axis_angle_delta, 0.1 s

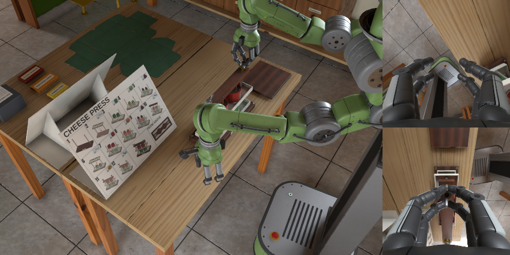R 485 -103 256, 0 0 -100, -99 15 0, 0, tips 18 -6 146, 18 8 146, -18 8 146, -18 -6 146. L 411 385 200, 0 0 -100, 70 -71 0, 49, tips 18 32 146, 18 -32 146, -18 -33 146, -18 33 146. Base. Camera 160 1009 1203, 29 -58 -76, -90 -45 0

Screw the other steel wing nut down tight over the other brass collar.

right position: 0.0 0.0 -0.6; thumb: -0.1 2.0 -1.1; index: 0.0 -3.0 -1.8; middle: 0.0 -2.9 -1.8; ring: 0.0 2.8 -1.7
left position: 0.0 0.0 0.0; rotation: 0.07 1.00 -0.02 0.1; thumb: 0.0 0.0 0.0; index: 0.0 0.0 0.0; middle: 0.0 0.0 0.0; ring: 0.0 0.0 0.0
